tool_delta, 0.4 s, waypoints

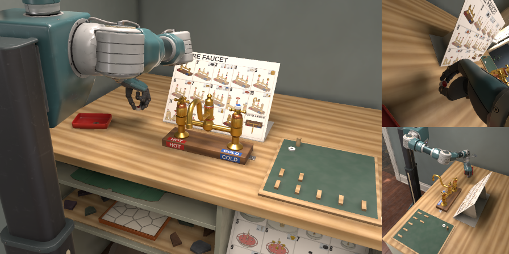R -197 564 1305, 1 100 -2, 93 0 37, 13, tips 15 32 124, 24 59 125, 6 61 126, -10 43 56, -22 42 51. Base. Camera 1512, 1 45 89, 100 -2 0

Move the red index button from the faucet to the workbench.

R517490551500501500487t502523491i498489496m500488495r500500500l500500500 B500500500
